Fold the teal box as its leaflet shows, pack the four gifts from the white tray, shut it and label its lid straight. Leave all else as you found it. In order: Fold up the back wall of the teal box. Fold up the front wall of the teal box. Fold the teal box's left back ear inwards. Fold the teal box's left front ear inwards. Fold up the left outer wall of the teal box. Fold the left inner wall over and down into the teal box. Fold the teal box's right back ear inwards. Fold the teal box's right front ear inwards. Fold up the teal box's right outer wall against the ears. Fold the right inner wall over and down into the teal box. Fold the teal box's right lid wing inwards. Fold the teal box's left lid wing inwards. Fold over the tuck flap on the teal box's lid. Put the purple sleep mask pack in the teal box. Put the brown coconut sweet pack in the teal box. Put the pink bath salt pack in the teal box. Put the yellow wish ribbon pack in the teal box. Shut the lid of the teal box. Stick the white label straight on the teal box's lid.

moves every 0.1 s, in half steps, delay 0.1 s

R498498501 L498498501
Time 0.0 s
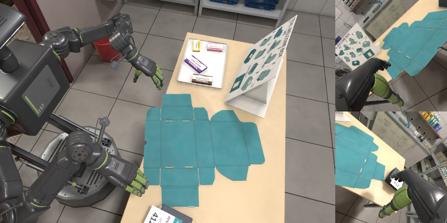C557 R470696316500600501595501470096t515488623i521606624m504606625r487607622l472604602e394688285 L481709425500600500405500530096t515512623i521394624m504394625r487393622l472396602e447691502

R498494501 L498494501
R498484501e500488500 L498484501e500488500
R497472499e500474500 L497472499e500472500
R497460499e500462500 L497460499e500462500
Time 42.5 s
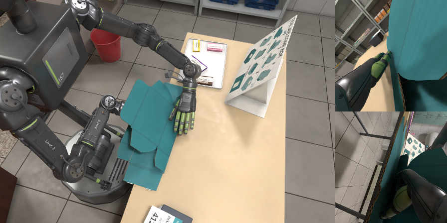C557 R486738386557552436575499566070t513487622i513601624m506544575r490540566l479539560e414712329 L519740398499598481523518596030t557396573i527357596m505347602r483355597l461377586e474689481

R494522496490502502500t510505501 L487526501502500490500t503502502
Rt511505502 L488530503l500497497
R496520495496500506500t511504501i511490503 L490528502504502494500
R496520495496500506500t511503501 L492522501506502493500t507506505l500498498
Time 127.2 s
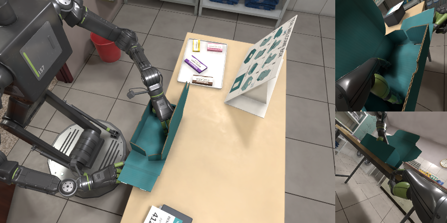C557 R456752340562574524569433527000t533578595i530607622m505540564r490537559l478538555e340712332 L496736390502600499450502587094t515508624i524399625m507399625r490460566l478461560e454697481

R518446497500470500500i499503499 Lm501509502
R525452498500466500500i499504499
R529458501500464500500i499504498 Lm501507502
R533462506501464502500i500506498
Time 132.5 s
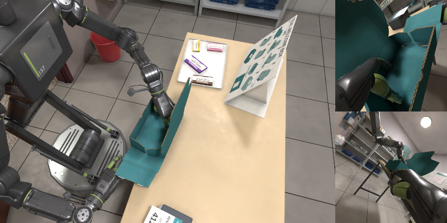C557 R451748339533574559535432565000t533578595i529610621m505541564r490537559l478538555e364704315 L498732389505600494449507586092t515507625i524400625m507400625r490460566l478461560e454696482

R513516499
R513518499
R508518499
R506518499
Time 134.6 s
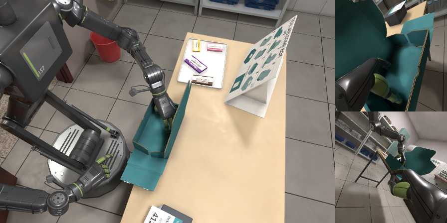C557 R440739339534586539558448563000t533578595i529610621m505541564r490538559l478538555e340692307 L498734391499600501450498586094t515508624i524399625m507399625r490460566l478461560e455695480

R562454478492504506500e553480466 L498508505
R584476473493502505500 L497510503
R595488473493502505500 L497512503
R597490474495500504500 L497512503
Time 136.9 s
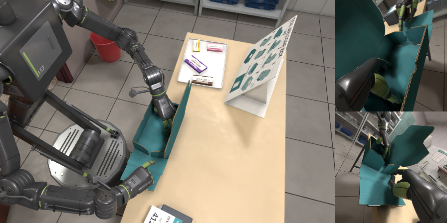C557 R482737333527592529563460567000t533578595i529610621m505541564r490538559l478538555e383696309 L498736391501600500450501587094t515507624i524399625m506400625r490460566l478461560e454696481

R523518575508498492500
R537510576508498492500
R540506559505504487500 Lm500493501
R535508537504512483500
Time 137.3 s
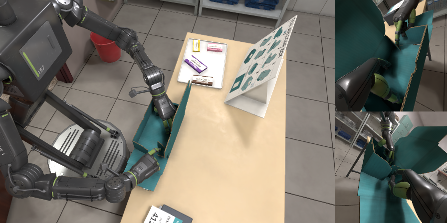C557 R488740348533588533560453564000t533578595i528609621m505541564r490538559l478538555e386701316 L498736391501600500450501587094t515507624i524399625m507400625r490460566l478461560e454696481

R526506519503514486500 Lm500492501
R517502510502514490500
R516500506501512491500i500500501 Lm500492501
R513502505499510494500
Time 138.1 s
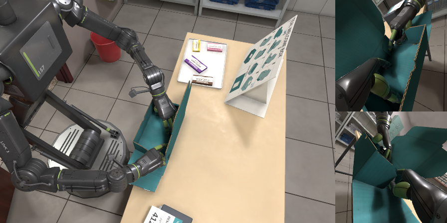C557 R494741351546584530563446556000t533578595i529610621m505541564r490538559l478538555e385705321 L498736391501600499450501587094t516507625i524399625m506397625r490460566l478461560e454696481

hold
Lt500502499
Lt500501499i500501500m500496500
Lt500496501i500503501m500502500l501500499
Lt500491502i500505501m500505500r500500497l501500497
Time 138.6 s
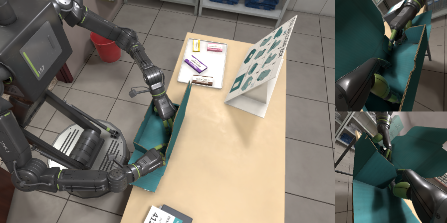C557 R494741351546584530563446556000t533578595i529610621m505541564r490538559l478538555e385705321 L498737391501600500450501587094t515507624i524400626m506397625r490460566l478461559e454696481

Lt500494502i500503501
Lt500496501i500501500m500503501r500500497
R500500500500502500500 Lt500497501i500499500r500499498l500500498
Lt500498501l500499498
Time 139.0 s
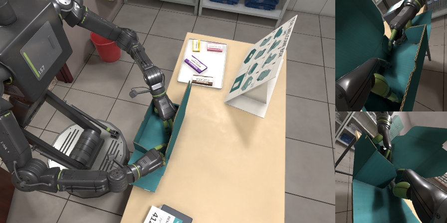C557 R494741351546584530563446556000t533578595i529611621m505541564r490538559l478538555e385706321 L498737391500600500450500587092t515506625i524401626m506397624r490460562l479461556e454696481

Lt500499500m500502502l500499499
Ri500499500 Ll500500501
Lt500498501r500500501
Lt500498500
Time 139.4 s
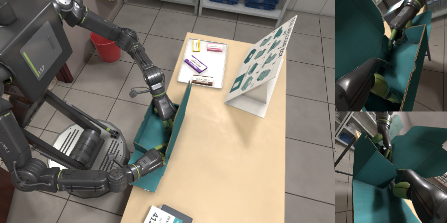C557 R494741351546584529563446556000t533578595i529610621m505541564r490538559l478538555e385706321 L498737391500600500450500587093t515507625i524401626m506397624r490459562l478460556e454696481

R498498501501498502500i499500500 Lt500499500
R486496493499490509500 Lt500497501
R473492483496482517500 Lt500497501m500503501
R467490475496480517500 Lr500499499l501500499
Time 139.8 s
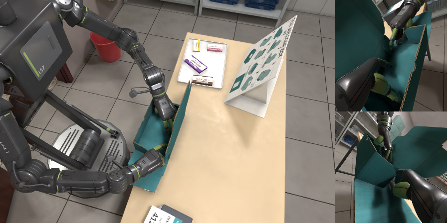C557 R491741349539587531562450561000t533578595i529610621m505541564r490538559l478538555e386703318 L498737391500600500450500587092t515506625i524401626m506397624r490459562l478460556e454696481

R466490471498484516500 Lt500496501i500501500
R469490468498492510500 Lr500499498
R474492463498496505500 Lt500497501i500500499m500502502
R480492458e487484480 Lt500498501i500499500r499500500
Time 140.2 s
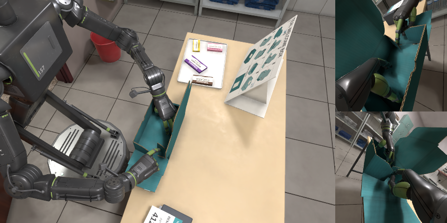C557 R484739342529590533561456566000t533578595i528610621m505541564r490538559l478538555e384699313 L498737391500600500450500587092t515506625i524401626m506397624r490458561l479460555e454696481

R485492454500500500500 Lt500499500r500501501
R476494465500504500500 Lr500501502l500500501
R463496479500508500500 Lm501501502
R451494488500512500500 Lt500499500r500500502l500500502
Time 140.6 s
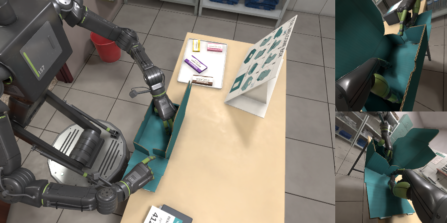C557 R478738334530590532563456564000t533578595i528610621m505541564r490538559l478538555e378697309 L498737391500600500450500587093t515507624i524401626m506398624r490459562l479460556e454696481

R449494492500512500500
R466496497500508500500 Lm500501501
Lr500500501
hold
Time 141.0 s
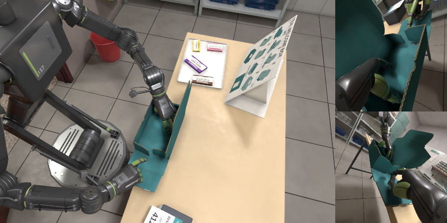C557 R471737333532590530566456560000t533578595i528610621m505541564r490538559l478538555e368696306 L498737391500600500450500587094t515507624i524400626m506397624r490459564l479460558e454696481

Ll500500501
R500500504498498501500
R493502518493486505500
R489504531489474511500
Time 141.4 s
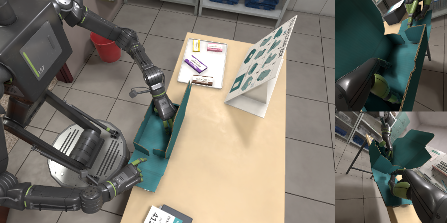C557 R470737335530591529564458564000t533578595i528610621m505541564r490538559l478538555e369696306 L498737391500600500450500587094t515507624i524400626m506397624r490459564l478460558e454696481

R510504539492468508500
R535502542497464503500
R541498545501462502500
R534494549500464500500
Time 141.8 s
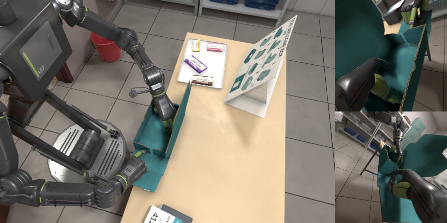C557 R475738343518593533546462580000t533578595i528609621m505541564r490538559l478538555e384696310 L498737391500600500450500587094t515507624i524400626m506397624r490459564l478460558e454696481

R519494550500464500500
R508496549498466501500i501501500
R500498537500478500500
R494498522500490500500
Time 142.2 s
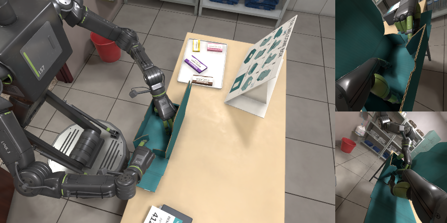C557 R477738353511593536527463589000t533578595i529610622m505541564r490538559l478538555e396695315 L498737391500600500450500587094t515507624i524400626m506397624r490459564l478460558e454696481

R491500515500496500500
R492500512500496500500
R494500507
hold
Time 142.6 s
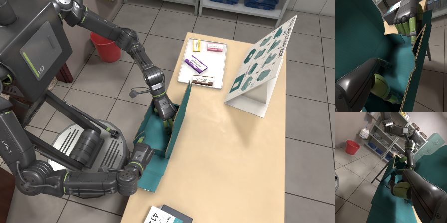C557 R476738356510593536524463590000t533578595i529610622m505541564r490538559l478538555e395696315 L498737391500600500450500587094t515507624i524400626m506397624r490459564l478460558e454696481

hold
hold
hold
hold
hold
Ri501501499
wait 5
R501498497
R508498479500506500500
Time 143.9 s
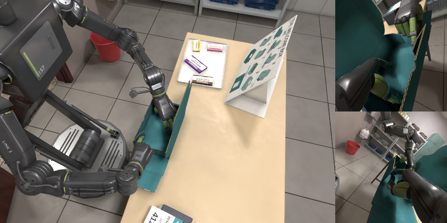C557 R476738356510593536524463590000t533578595i529610621m505541564r490538559l478538555e395696315 L498737391500600500450500587094t515507624i524400626m506397624r490459564l478460558e454696481

R516496461500514500500i500500501
R509496450500520500500e485490480
R495498448500522500500
R480500452500524500500
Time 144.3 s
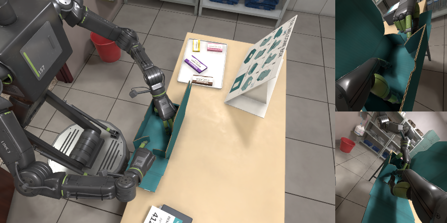C557 R478737347513593535534463586000t533578595i529611622m505541564r490538559l478538555e392694312 L498737391500600500450500587094t515507624i524400626m506397624r490459564l478460558e454696481

R469498459500526500500i500499500
R455498467501528497500
R445498478504530494500
R434498489508532492500
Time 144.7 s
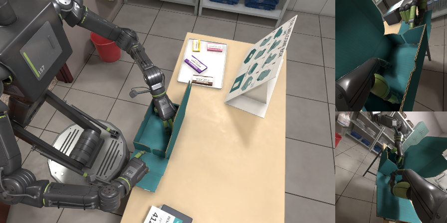C557 R470737338521592532550462577000t533578595i529609622m505541564r490538559l478538555e374695306 L498737391500600500450500587094t515507624i524400626m506397624r490459564l478460558e454696481

R427498497509532492500
R424498500509532492500
R426498501509532490500
R432504503511532489500e395482510
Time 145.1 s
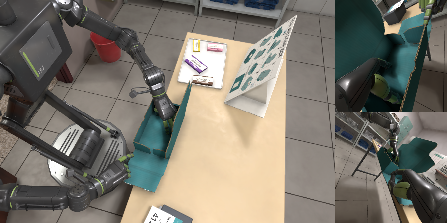C557 R455737337535588531565453560000t533578595i529610622m505541564r490538559l478538555e348693305 L498737391500600500450500587094t515507624i524400626m506397624r490459564l478460558e454696481

R440516506511530489500e408496529
R462544512510530487500
R484572518509530485500
R496586521507530486500
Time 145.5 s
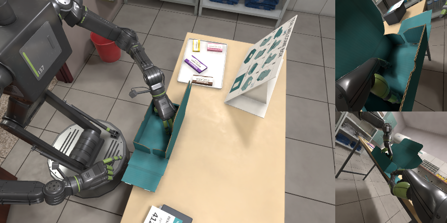C557 R445743338550582527572443540000t533578595i529610622m505541564r490538559l478538555e333699318 L498737391500600500450500587094t515507624i524400626m506397624r490459564l478460558e454696481

R501584523507528486500
R503554516505518491500
hold
hold
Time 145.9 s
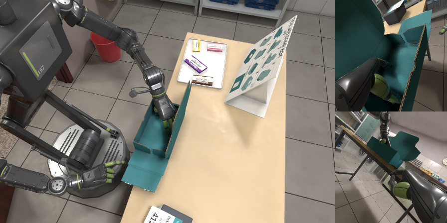C557 R445756341561576522572436525000t533578595i529610622m505541564r490538559l478538555e331710336 L498737391500600500450500587094t515507624i524400626m506396624r490459564l478460558e454696480

hold
R528502499499500498500
R554504499500500496500e547518493
R565500498e555518492
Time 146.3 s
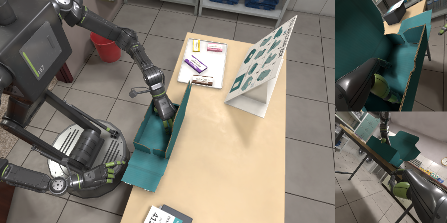C557 R449757341562576521572435525000t533578595i529610622m505541564r490538559l478538555e336712336 L498737391500600500450500587094t515507624i524400626m506396624r490459564l478460558e454696481

R558494497501498497500e548512490
R536472498501494497500e528496475
R516452497500490500500e511482454
R514444496500480500500e517474443
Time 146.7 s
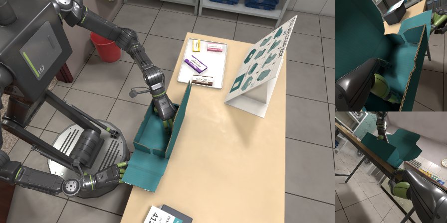C557 R458753340562574524570433527000t533578595i529609622m505541564r490538559l478538555e343712330 L498737391500600500450500587094t515507624i524400626m506397624r490459564l478460558e454696481

R517448495500470500500i499501499
R523456497500464500500i499502499
R526464500501464502500i499503499
R529468503501464502500i500504498
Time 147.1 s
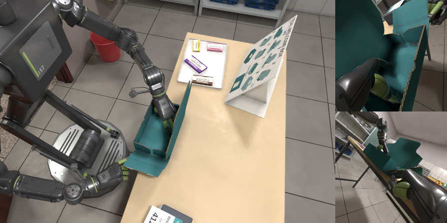C557 R462743340555574537562433542000t533578595i528607622m505541564r490538559l478538555e353707319 L498737391500600500450500587094t515507624i524400626m505397624r490459564l478460558e454696481

R532472504500464500500i500505498
R533476506500466500500i501507497
R532476508501466502500i501506498
R529470507501466502500i501506498
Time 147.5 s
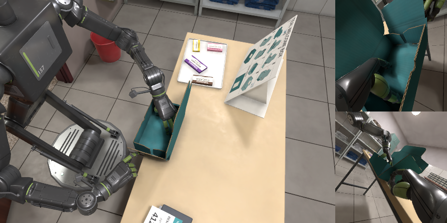C557 R468738341544575550549433557000t533578595i528607622m505541564r490538559l478538555e369705315 L498737391500600500450500587094t515507624i524400626m505397624r490459564l478460558e454696481

R525462502500468500500i501506498
R518452497500472500500i501506498
R515442494500474500500i501506498
R513438499500478500500
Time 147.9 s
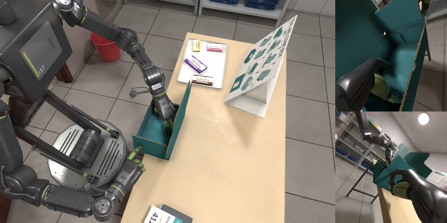C557 R472729342531574560534433566000t533578595i529612621m505541564r490538559l478538555e384699313 L498737391500600500450500587094t515507624i524400626m506397624r490459564l478460558e454696481

R512440503499482503500i500502499e537468484
R506462504499490503500i500502499
Ri500501500
Ri500499500
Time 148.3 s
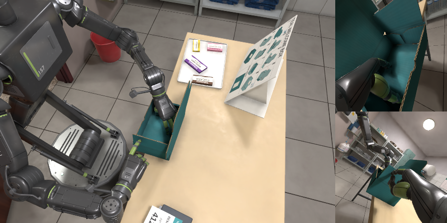C557 R474719342523575562527433570000t533578595i529614620m505541564r490538559l478538555e388695311 L498737391500600500450500587094t515507624i524400626m506397624r490459564l478460558e454696481

Ri500499500
Ri500496501
Rt499494508i499496502m500498505
Rt497473523i497495503m500499523r500500501
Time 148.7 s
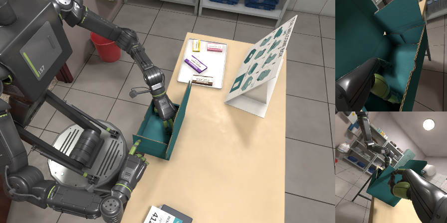C557 R474719342523574562527433569000t533577596i529611621m505540565r490538559l478538555e388695311 L498737391500600500450500587094t515507624i524400626m506397624r490459564l478460558e454696481

Rt490439531i496494504m500526553r500501504l500500501
Rt487424521i496494503m501559554l501500502
Rt486439506i497498501m501558535r500502505l501501504
Rt490464496m501536509
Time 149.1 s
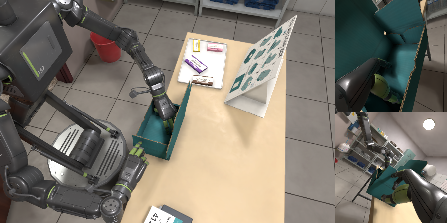C557 R474719342523575562527433569078t520503627i524605625m506588626r490539563l479538557e388695311 L498737391500600500450500587094t515507624i524400626m506397624r490459564l478460558e454696481

Rm501519500r500501503
hold
Rl500501501
hold
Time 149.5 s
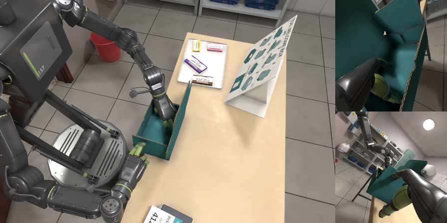C557 R474719342523575562527433569096t515488623i524605624m507606626r490540566l479539559e388695311 L498737391500600500450500587094t515507624i524400626m506397624r490459564l478460558e454696481

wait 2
Ri500502499
hold
R502494510496500502500
R510482533483498505500
R513476551472498510500
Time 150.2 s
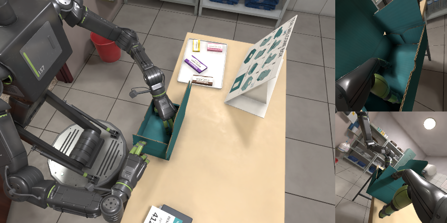C557 R475718344522578558528438573096t515488623i524606624m507606626r490540566l478539560e389694310 L498737391500600500450500587094t515507624i524400626m506397624r490459564l478460558e454696481

R514486553470500511500i500499500
R514504548472500510500i500499501
R514518542473500509500m500504499
R512522534479500507500t500508501i500487501m500494499
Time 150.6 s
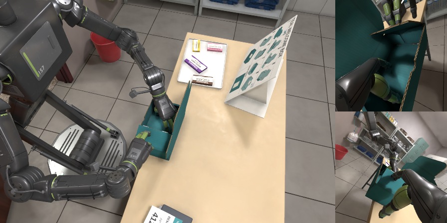C557 R478718354515590540532457585096t515488623i524606624m507604626r490540566l478539560e392691309 L498737391500600500450500587094t515507624i524400626m506397624r490459564l478460558e454696481

R508516523t500511501i500485501m500489499
R504508515498500496500t500513501i500487500m500488500
R501508508501500493500t500512500i500495500m500487501
R501508508501500493500t500505500i500494501m500494501
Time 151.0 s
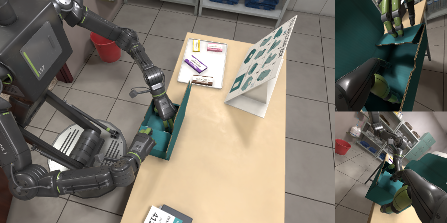C557 R479721357516591537531460586075t515502624i523591625m507594625r490540566l478539560e393692311 L498737391500600500450500587094t515507624i524400626m506397624r490459564l478460558e454696481

R501506508502502495500t500505500i500495500m500495500
R503506507504502494500i500499500m500499500
R504506509504500494500t500510500i500496500m500496500r500500499l500500499
R504506509504500494500t501519499i500491500m500492499r500500497l501500497
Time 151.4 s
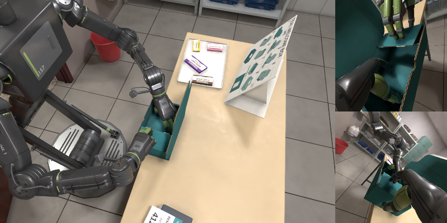C557 R480722359521590539530456585065t515508625i524588625m507589625r490540566l478539559e392694312 L498737391500600500450500587094t515507624i524400626m506397624r490459564l478460558e454696481

R502506510501500493500t500499500i500499500m500498500r500500499l501500500
R501506508502500495500t500492500r500500501
Ri500504500l500500502
hold
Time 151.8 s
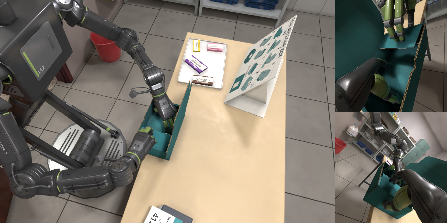C557 R480723361524588541528453584063t515508625i523586625m507587625r490540566l479539559e392696313 L498737391500600500450500587094t515507624i524400626m506397624r490459564l478460558e454696481

hold
R500502504488504497500t500503500i500498500m500498500
R501504506477506492500t500505500
R499506507473506492500t501515499i500493500m500493499r500500498l500500498
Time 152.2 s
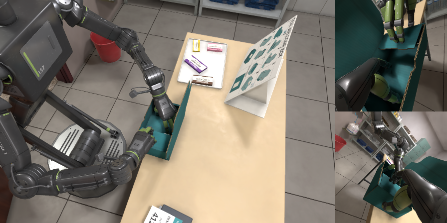C557 R480724361527590533529459587062t515509624i524586625m507586625r490540566l479539560e390695312 L498737391500600500450500587094t515507624i524400626m506397624r490459564l478460558e454696481

R499508507472506495500t501524497i499488499m499488498r500500497l501500497
R500510504473506494500t501518498i499490500m499491499r500500497
R500510504473504492500t499495500i500498500m500500501r500500502l500500502e497488488
R499510509473502492500t499491501r500500502l500500502e500488489
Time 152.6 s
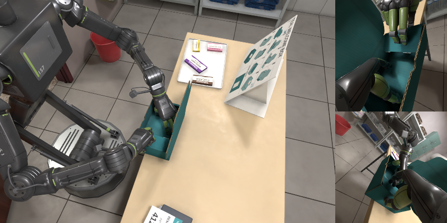C557 R480726361533594513531476592042t516521624i523579625m506576624r490540564l479539557e389693309 L498737391500600500450500587094t515507624i524400626m505397624r490459564l478460558e454696481

R499514507473502492500t499496501i501500500m500501501r500500503l500500502
R499516503478502494500t500508499i500496500m500496499r500501500
R498516501482502494500t501511499m500495499r500500499l500500499
R497514499482502494500r500500498l500500498
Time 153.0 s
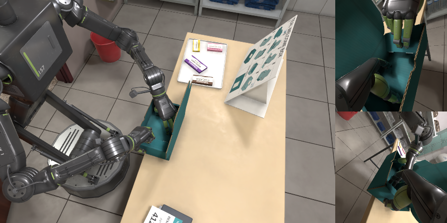C557 R480728361538592497531490594041t515520624i523577625m506575624r490540565l479539559e389692309 L498737391500600500450500587094t515507624i524400626m506397624r490459564l478460558e454696481

R497514499484500494500t501506499i500497500m500498500r500500498
R499514498488500497500i500497500m500498500
R498512496492500501500t501505499i500497500m500498500
R498510496494500502500t501506500i500496500m500497500r500500499l501500499
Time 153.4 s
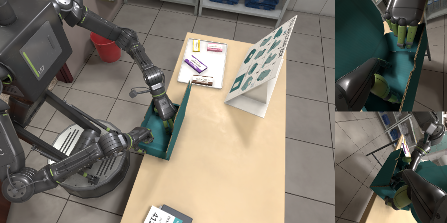C557 R480730360541591488532498595034t515524623i523575625m506573624r490540563l478539557e389692309 L498737391500600500450500587094t515507624i524400626m506397624r490459564l478460558e454696481

R498508494496500502500t501506500i500496500m500497500
R498506494t501507499i500495499m500496499
R498506494499500503500t501509498i500494499m500496499r500501499l500501499
Rt501509498i500493499m500495499
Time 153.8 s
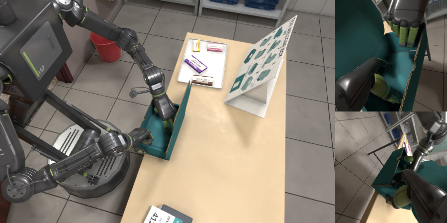C557 R479731359540591487532500595026t515529623i523572625m506569624r490540563l479539556e389692308 L498737391500600500450500587094t515507624i524400626m506397624r490459564l478460558e454696481

R498502496t501509498i500493499r500501499
R498502496t502509498i499492499m500495499r500500499
R498500496502500499500t502510498i499492499m500495499l500500499
R498500496504500498500t502510497i499491498m500494498r500500499
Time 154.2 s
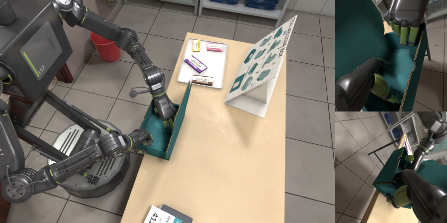C557 R479731359540591487532499595020t514533622i523569625m506566624r490541561l479540556e388692308 L498737391500600500450500587094t515507624i524400626m506397624r490459564l478460558e454696481

R498500496504500498500t503512497i499490498m500493498
R498500496504500498500t503513496i499490497m500492497r500501499
R498500496506500499500t503514496i499489497m499491497l501500499
R498500496510500498500t503514496i499488497m499490497
